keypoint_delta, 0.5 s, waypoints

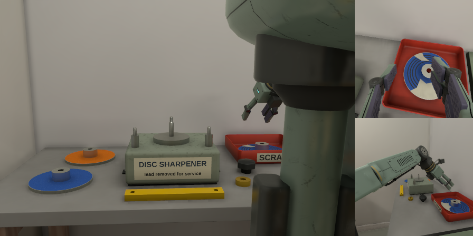R 248 163 965, -16 70 70, 97 -1 22, 61. Camera 304, 0 18 98, 100 0 0

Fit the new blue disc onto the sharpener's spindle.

R365451453465499464450500504
